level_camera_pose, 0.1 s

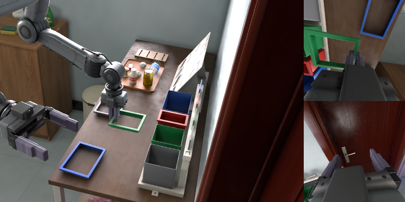R -162 510 529, 90 4 -44, -44 0 -90, 94. L -79 858 1033, 2 100 -4, -96 3 26, 10. Base. Camera 1797, 5 59 80, 100 -9 0
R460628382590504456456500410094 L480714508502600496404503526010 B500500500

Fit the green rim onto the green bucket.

L494711503502600495403503524000
